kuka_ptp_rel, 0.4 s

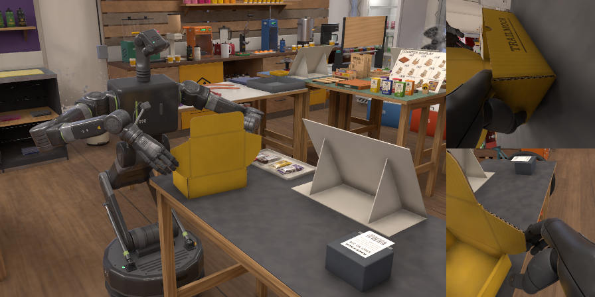R joints 87 51 -66 97 86 -56 55, 584 -135 147, -9 64 -77, 100 6 -7, 44, tips 15 18 124, 21 76 125, 4 77 126, -13 76 122, -28 79 109. L joints 60 52 -53 106 79 -47 -67, 564 157 28, 66 -7 -75, 8 100 -2, 4, tips 10 -41 123, 21 -60 124, 4 -60 125, -12 -61 121, -28 -61 110. Torso joints 188. Base. Camera 1794 -678 643, -80 50 -32, 53 84 -2

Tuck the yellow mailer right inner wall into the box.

R: PTP_REL {A1 -1.84, A2 4.91, A3 -2.02, A4 13.63, A5 -10.68, A6 6.18, A7 10.79}
L: PTP_REL {A1 0.04, A2 0.07, A3 0.03, A4 0.02, A5 0.12, A6 0.00, A7 -0.05}
L: GRIP(0.0)
